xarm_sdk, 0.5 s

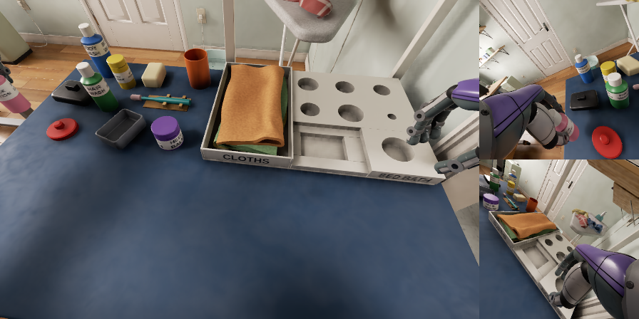R 405 -228 122, 0 0 -100, 94 35 0, 34, tips 15 22 124, 21 71 126, 4 71 125, -12 72 122. L 466 504 109, 1 0 -100, -91 -41 -1, 28, tips 15 -23 124, 24 -67 125, 6 -66 125, -10 -42 56. Base. Head 8 56. Camera 198 10 354, 55 8 -83, 14 -99 0
right.set_servo_cartesian([405.0, -228.2, 122.1, 179.9, -0.1, 110.5])
right.set_gripper_position(299)
right.move_thumb(14.9, 22.3, 124.4)
right.move_index(20.9, 70.9, 125.6)
right.move_middle(3.9, 71.4, 125.5)
right.move_ring(-12.2, 71.6, 121.7)
left.set_servo_cartesian([465.8, 504.2, 109.4, -179.7, -0.1, -65.8])
left.set_gripper_position(251)
left.move_thumb(14.6, -23.3, 124.3)
left.move_index(24.0, -67.3, 125.5)
left.move_middle(6.0, -65.9, 125.1)
left.move_ring(-9.8, -42.4, 55.6)
base.move(0.0, 0.0, 0.0)
head.move(7.9, 56.0)

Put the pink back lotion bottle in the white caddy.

right.move_thumb(14.8, 21.6, 124.5)
right.move_index(20.9, 70.8, 125.7)
right.move_middle(3.9, 71.6, 125.6)
right.move_ring(-12.4, 71.2, 121.9)
left.set_servo_cartesian([462.7, 431.4, 143.0, -179.7, 0.1, -73.5])
left.set_gripper_position(121)
left.move_thumb(16.7, -45.2, 118.3)
left.move_index(22.7, -55.4, 122.5)
left.move_middle(6.0, -56.0, 121.1)
left.move_ring(-9.8, -42.8, 55.3)
base.move(-0.1, 0.2, 0.0)
head.move(7.9, 55.9)
